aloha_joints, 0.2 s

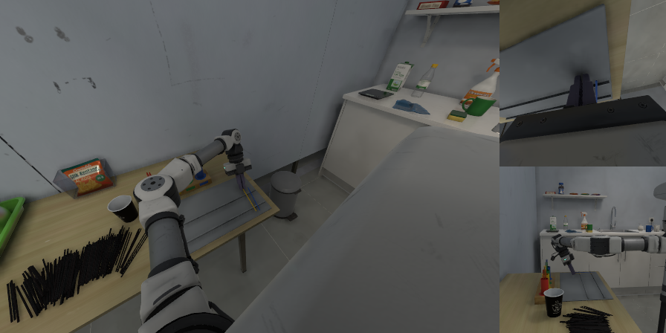R joints 4 89 93 68 69 101 122, 648 -370 20, -41 11 -91, -27 -96 0, 3. Torso joints 519. Base. Camera 234 -56 571, 58 -50 -64, -66 -75 0
[0.078, 1.550, 1.617, 1.183, 1.201, 1.757, 2.129, 0.03, 0.519, 0.000, 0.000, 0.000]

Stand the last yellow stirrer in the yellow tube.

[0.076, 1.556, 1.615, 1.186, 1.202, 1.759, 2.127, 0.00, 0.520, 0.000, 0.000, 0.000]
